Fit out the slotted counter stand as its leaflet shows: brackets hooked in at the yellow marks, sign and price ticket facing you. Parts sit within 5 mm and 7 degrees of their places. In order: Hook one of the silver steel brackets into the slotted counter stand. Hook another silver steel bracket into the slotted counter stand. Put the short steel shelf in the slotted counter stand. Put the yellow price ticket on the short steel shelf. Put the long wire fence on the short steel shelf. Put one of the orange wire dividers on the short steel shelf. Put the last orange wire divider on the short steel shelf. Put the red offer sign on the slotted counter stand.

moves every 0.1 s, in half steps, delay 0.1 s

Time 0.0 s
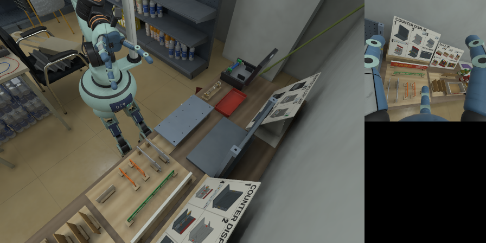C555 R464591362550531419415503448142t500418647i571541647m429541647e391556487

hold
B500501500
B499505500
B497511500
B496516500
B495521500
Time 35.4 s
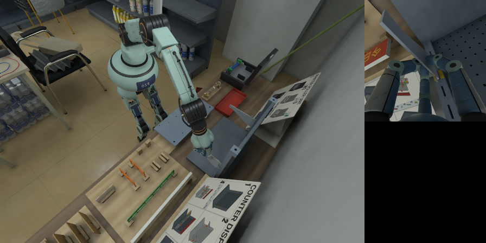C555 R538686340531592477593466488000t500494645i508504646m495502645e481595425

R499500504
hold
hold
hold
R501500496
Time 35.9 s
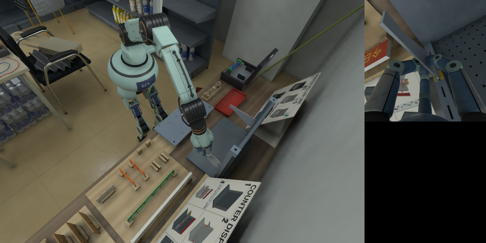C555 R538687340531592477593466488000t500494645i508504646m495502645e481595426

R505498493
R505498493
R505500495
hold
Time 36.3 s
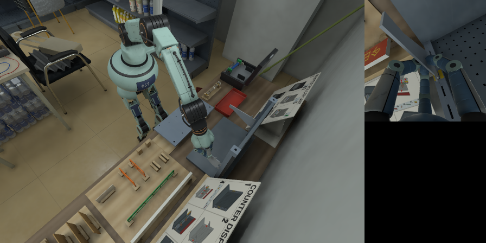C555 R538686339531592477593466488000t500494645i508504646m495501645e481596425

hold
hold
R498502502
R495502507
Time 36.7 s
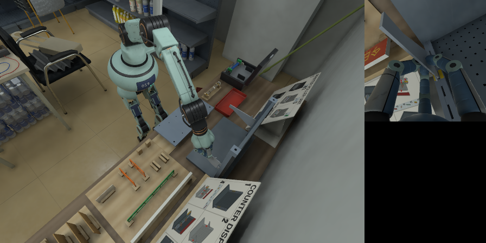C555 R538686339531592477593466488000t500494645i508504646m495502645e481596425

R495500507
hold
hold
hold
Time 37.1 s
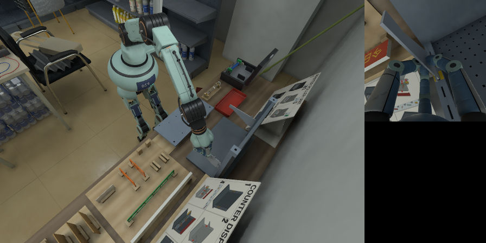C555 R538687340531592477593466488000t500494645i508504646m495502645e481595426

R503498496
R505496493
R505498493
R503500496
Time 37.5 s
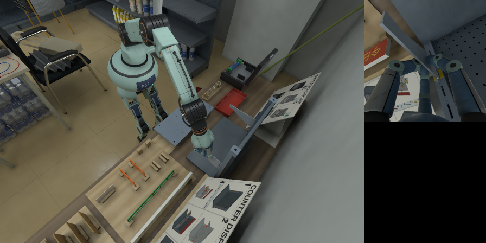C555 R539686339531592477593466488000t500494645i508504646m495502645e481596425

R504500498
hold
hold
hold
R501498496500498498500
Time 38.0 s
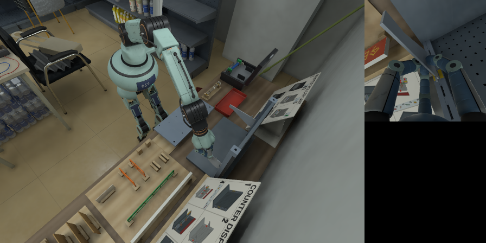C555 R539686339531592477593466488000t500494645i508504646m495502645e481597425

R503500492500496498500
R505502491500496498500
R505504495
R502508500
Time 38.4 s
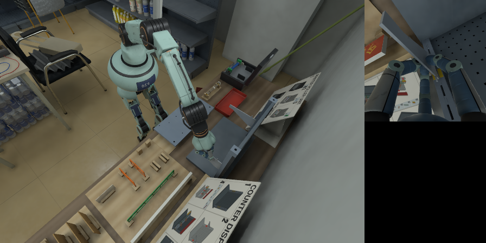C555 R540687337533592478593464490000t500494645i508504646m495502645e481599423

R500510500
R500510500
R500508500
R500504500
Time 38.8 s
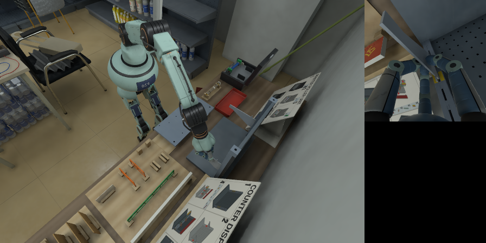C555 R540689337533592478593464490000t500494645i508504646m495502645e482600423

hold
R500500500
hold
Rt500518488i475486480m523488481
Rt500506497i490495495m509495495
Rt500499500i501500500m499500500
Rt500497500i502501500m497502500
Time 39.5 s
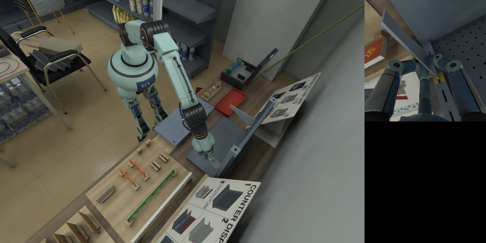C555 R540689337533592477593464490001t500492646i510505647m493502646e482600423

Rt500496499i503502499m496503499
Rt500484500i513509499m486509500
Rt500481501i515510499m484511501
Rt500487501i511507500
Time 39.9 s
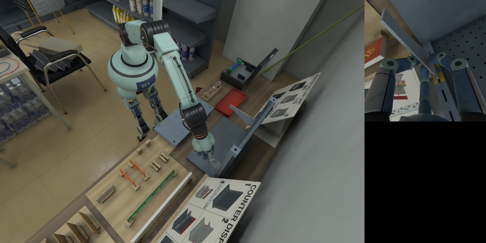C555 R540689337533592477593464490028t500477646i520512646m482510646e482600423

Rm494504501
Ri501500500
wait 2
R495478505t500495500i504502500m495503500
R487452508
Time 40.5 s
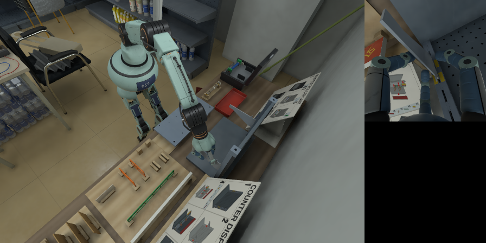C555 R540689337533592478593464490040t500472646i525514646m476514647e481598424

R474428514504502501500
R456418520508506501500
R425430528518516500500
R396460538528526500500
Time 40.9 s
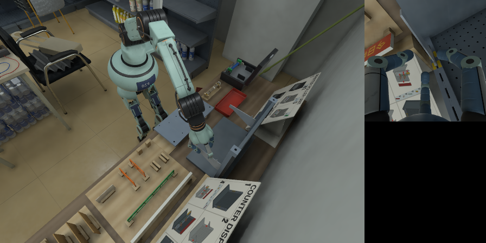C555 R532673341532593480592465485049t500468646i529516646m471516647e475586429

R384500539536530501500
R382536541540534501500
R387560543540536501500
R391568548540538499500
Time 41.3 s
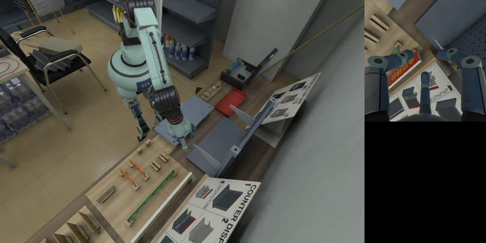C555 R507676350529596497585472455050t500468646i529516646m471517647e465581428

R395568558542538499500
R398564566544540498500
R404556571544542496500
R406552581544546496500
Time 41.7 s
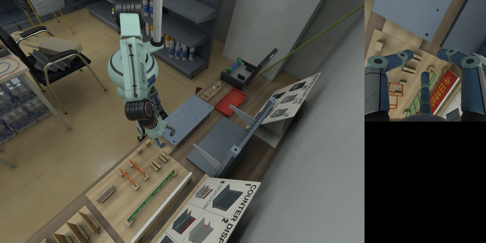C555 R485689364534593517567490426050t500468646i529516646m471517647e455583425

R414542584544546494500
R424534586544546494500
R431528590545546492500
R443520586543544490500
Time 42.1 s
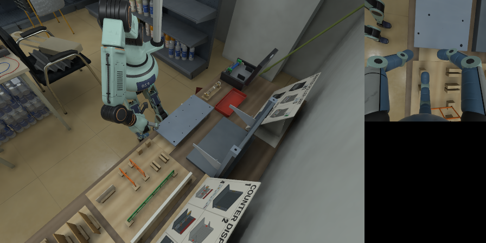C555 R468698384547582532536515408050t500468646i529516646m471517647e443583423

R450512583541546491500
R456506584543546490500
R464500581541546489500
R472496576541546487500
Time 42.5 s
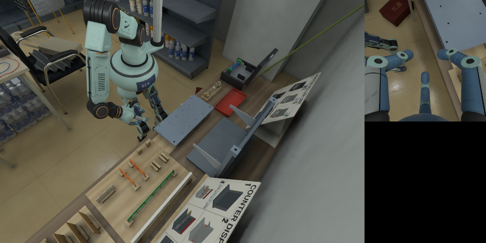C555 R458699403565567536505543410050t500468646i529516646m471517647e431584423

R479490571540546485500
R483484569540546485500
R488480562540544483500
R493476557538546481500
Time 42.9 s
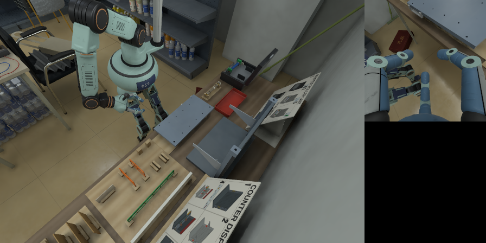C555 R454696418583549526482569429050t500468646i529516646m471517647e419584425

R495472551538546481500
R498468545538544479500
R505470536537546477500
R512476527533546478500
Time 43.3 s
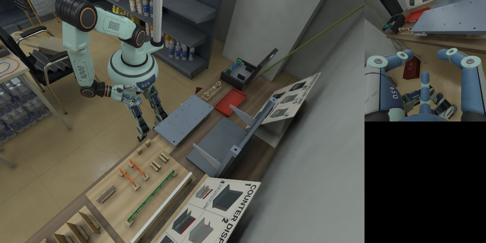C555 R454689428595530505474588461050t500468646i529516646m471517647e408585429

R524490517533544476500
R541506507531542476500
R562532494527538478500
R579554484524532481500
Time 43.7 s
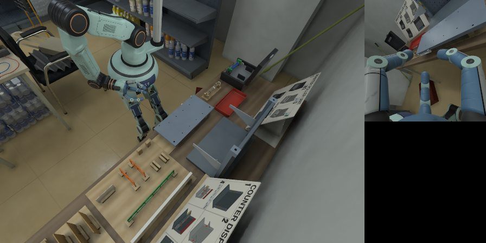C555 R461688429596515478483598491050t500468646i529516646m471517647e403596423

R584570477517524488500
R581576473509514493500
R573574474504508498500
R562564478500504500500
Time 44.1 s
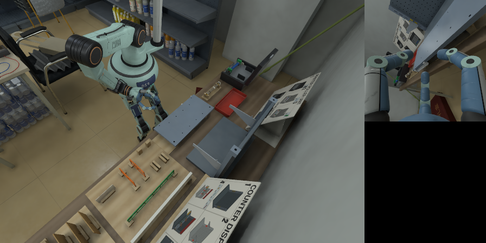C555 R478702424593509465492600505050t500468646i529516646m471517647e421620407

R548552484
R535536487
R517516494
R506506497
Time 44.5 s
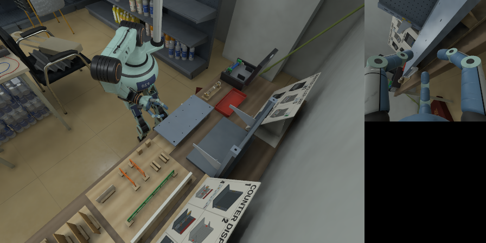C555 R488712420593509464492600505050t500468646i529516646m471517647e433629404

hold
R500500500
hold
hold
R517500494500500498500
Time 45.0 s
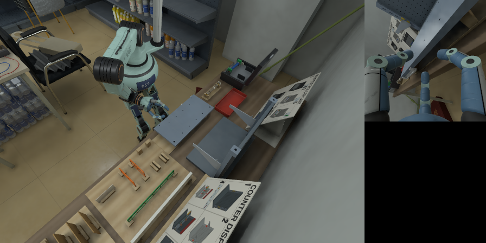C555 R488712420593510464491600504050t500468646i529516646m471517647e434629404

R535502487
R548504484
R554504481
R560504478
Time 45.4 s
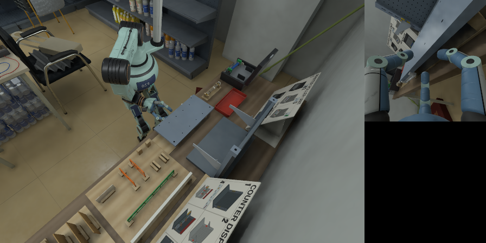C555 R496713417593509464492600505050t500468646i529516646m471517647e447629404

R562506478
R556506481500502500500
R548504482
R538502485
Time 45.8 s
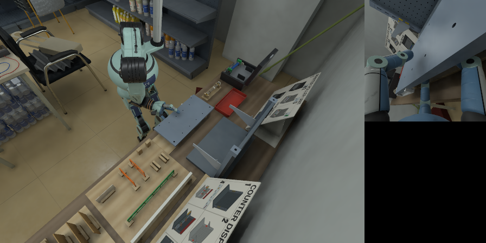C555 R508714413593509464492600504050t500468646i529516646m471517647e463628406

R529502488
R515502494
R506500497
hold
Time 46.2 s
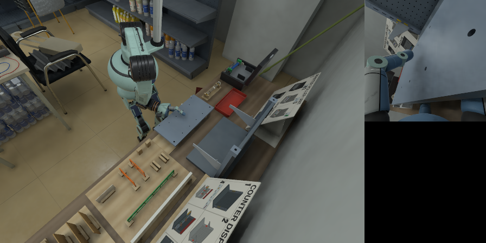C555 R514715411593509464492600505050t500468646i529516646m471517647e468627408

R500500500
Rt500504500i496498500m504498500
hold
Rt500504500m504498500
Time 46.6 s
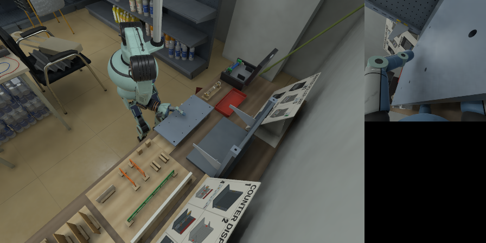C555 R514715411593509464492600504044t500471646i526515646m474515647e468627408

Rt500504500i496498500m504497500
Rt500504500m504497500
Rt500504500i496498500m504498500
Rt500504500i496498500m505498500
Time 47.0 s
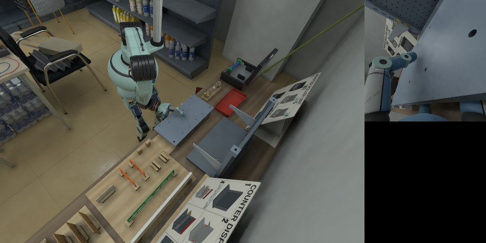C555 R514715411593509464492600504034t500475646i522513646m478512647e468627408

Rt500504500m505498500
Rt500504500i496498500m504497500
Rt500504500i496498500m504497500
Rt500504500m504497500
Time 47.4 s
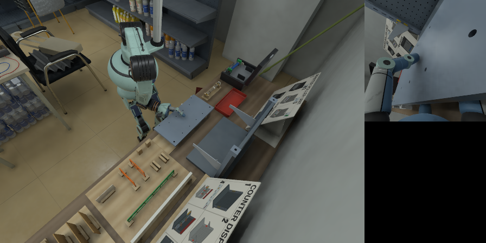C555 R514715411593509464492600504024t500480646i518510646m483509647e468627408

Rt500499500i496498500m505498500
Ri496498500m505497500
Ri496498500m505497499
Ri496497500m505496499
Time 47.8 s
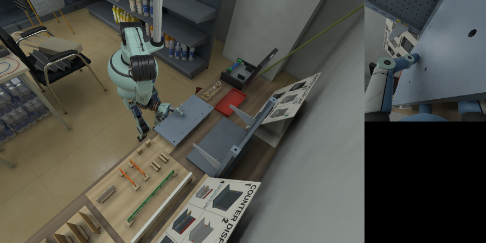C555 R514715411593509464492600504018t500479646i514509647m488508647e468627408

Ri496497500m505496499
Ri496497500m505496499
Ri495497499m505496499
Ri495496499m506495499
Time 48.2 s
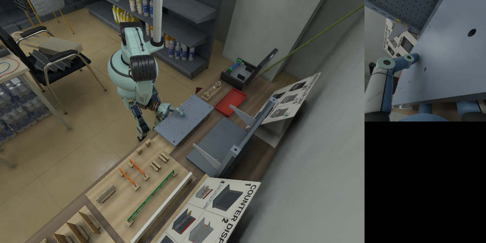C555 R514715411593509464492600505014t500479646i510507647m491507648e468627408

Ri495496499
Ri495495499
Ri498497499m503496498
Rt500511496i486490490m515489489
Rt500520490i475484479m527482478
Rt500527485i468480470m533479468
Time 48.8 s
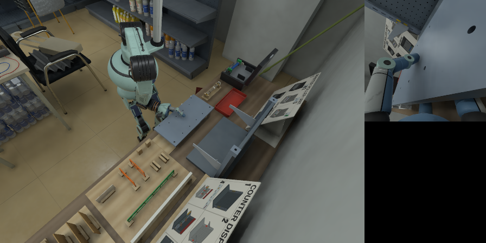C555 R514715411593509464492600505006t500481646i506505646m496505647e468627408

Rt500525485i470481471
hold
hold
Rt500524486i470480472
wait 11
R500496500
R498482500
R498468500
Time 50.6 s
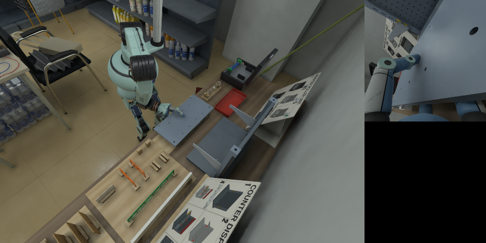C555 R514714411593509464492600505006t500482645i506506646m496506647e467626408

R500460500
R500458500
R500472500
hold
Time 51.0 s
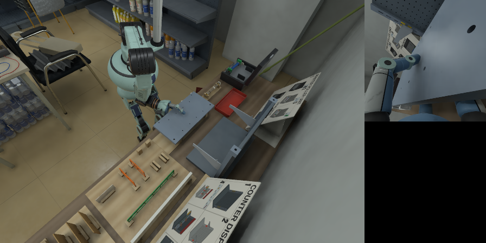C555 R514706411593509464492600505006t500482645i506506646m496506647e467617410

R500498500
hold
R500498500500500498500
hold
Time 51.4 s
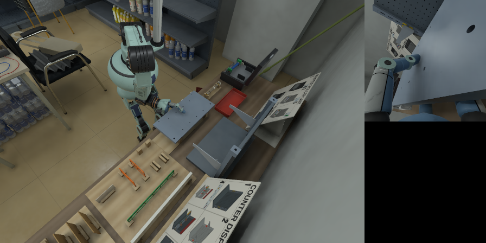C555 R514706411593509464492600505006t500482645i506506646m496506647e467617410

R500494500
R500476502
R500452500
R502426498
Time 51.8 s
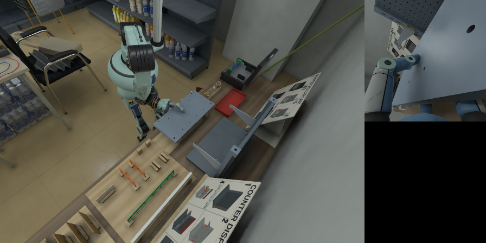C555 R514702411593509464492600505006t500482645i506506646m496506647e467612411

R509412493
R529410478498500498500
R550420463498500496500
R566440451
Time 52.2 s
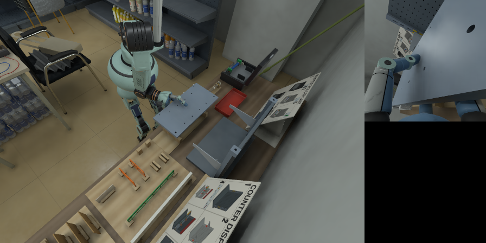C555 R518685407593508464493600504006t500482645i506506646m496506647e468591422

R577458444499500496500
R581470439499500494500
R582476435
R580488435498502498500
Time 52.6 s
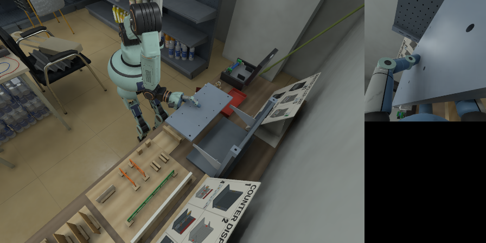C555 R535676395593506464495600504006t500482645i506506646m496506647e475586429

R582498435498502498500
R575510440
R565518445
R549520457
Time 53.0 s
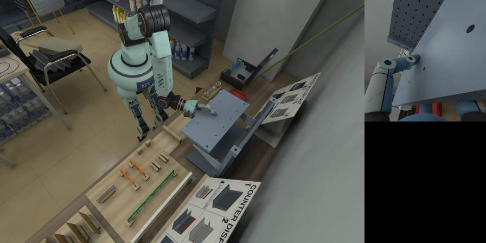C555 R552677381593505464496600503006t500482645i506506646m496506647e482592428

R530516470
R514508484
hold
R500500502
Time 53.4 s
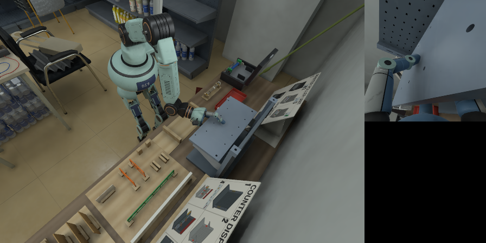C555 R558679375593505464496600503006t500482645i506506646m496506647e484596427

hold
hold
hold
R505508493500500498500
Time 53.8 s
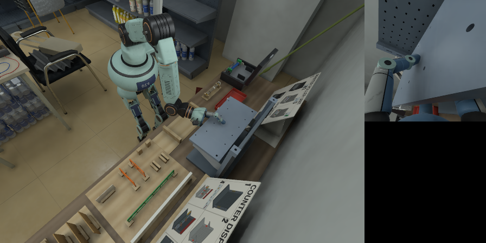C555 R558680376593505464496600503006t500482645i506506646m496506647e484596427

R513518490499502496500
R511520493
R503518496
R498516500
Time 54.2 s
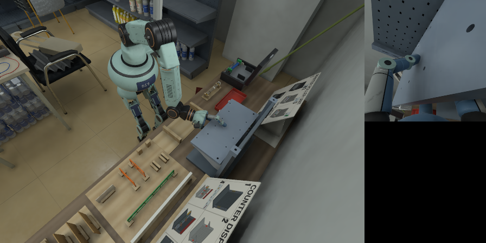C555 R560684374593503463497600503006t500482645i506506646m496506647e486601425

R500516500
hold
R500502500
hold
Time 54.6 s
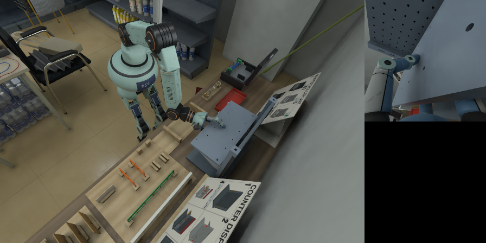C555 R560686374593503463498600503007t500481646i506505646m496505647e487603424

hold
Rt500513494i483489488m518488487
Rt500501500i499500500m501500500
Rt500498500i502501500m498501500
R500500500t500497500i503502500m497502500
Rt500490500i513506499m487506499
Rt500479500i519510500m475512499
Rt500486500i518508500m479509499
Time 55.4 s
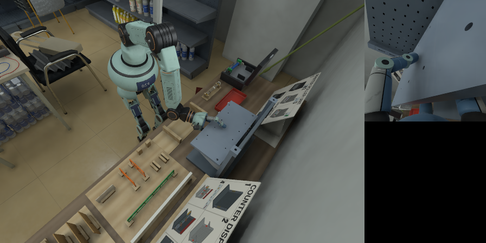C555 R560686374593503463498600503024t500473646i514510646m488510647e487603424

Rt500496500i511505500m488505500
Rt500505500
hold
hold
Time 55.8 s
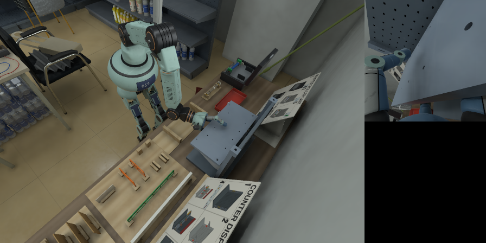C555 R560686374593503463498600503051t500465646i528517646m472517647e487603424

hold
hold
hold
R479500509t500504500i496498500m504497500
R454498518
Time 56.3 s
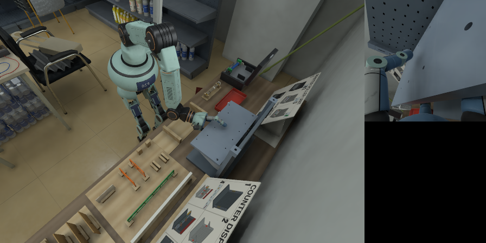C555 R558686375593503463498600503048t500468646i528516646m472516647e486602424

R431496527500498500500t500504500i496498500
R415498531496496502500t500505499i493496498m507496498
R415494525483486510500t500499500i500499500m501499500
R421492516468476518500t500505499i493496498m508495498
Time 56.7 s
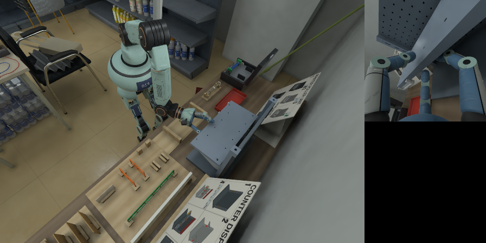C555 R542685381594505466494600497036t500473646i522513645m478513646e477598422

R440494504461470523500t500499501i502501501m498501501
R459498491455468526500
R461502483453466528500
R457504481454468530500
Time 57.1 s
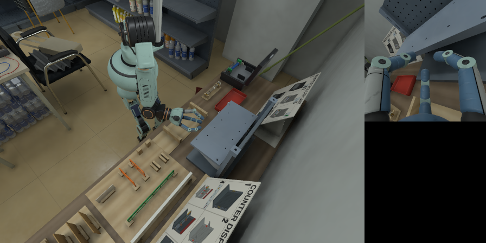C555 R531685381598515485480591463038t500472647i523514646m477513647e466594419

R449506478454470530500m499501500
R441508477454470530500
R436512474455470530500
R430512471456470532500
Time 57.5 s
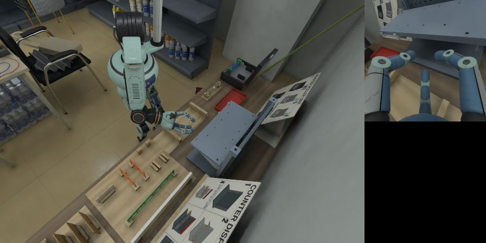C555 R518687376594534499475566429040t500472647i524514646m476514647e457590419

R423512470456472532500
R417510468456472532500
R411510463458472534500
R406508460458472534500
